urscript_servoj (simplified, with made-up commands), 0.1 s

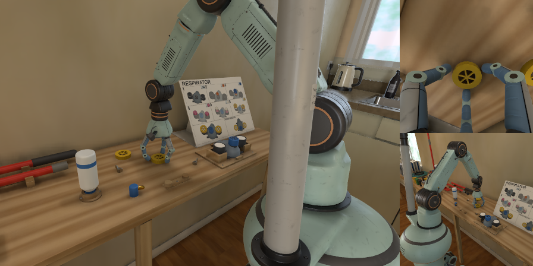R joints -11 34 107 -3 31 2, 449 93 18, -1 0 -100, 98 20 -1, 65, tips 0 -40 147, 36 21 147, -35 20 147. Torso joints 254. Base. Camera -208 497 438, 68 -62 -38, -65 -76 8
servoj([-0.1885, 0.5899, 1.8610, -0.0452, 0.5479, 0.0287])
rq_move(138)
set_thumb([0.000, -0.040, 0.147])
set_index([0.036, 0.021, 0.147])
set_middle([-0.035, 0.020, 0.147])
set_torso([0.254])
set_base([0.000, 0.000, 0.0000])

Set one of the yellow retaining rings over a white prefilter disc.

servoj([-0.1880, 0.5963, 1.8593, -0.0458, 0.5412, 0.0286])
rq_move(186)
set_thumb([0.000, -0.032, 0.146])
set_index([0.026, 0.015, 0.145])
set_middle([-0.025, 0.014, 0.145])
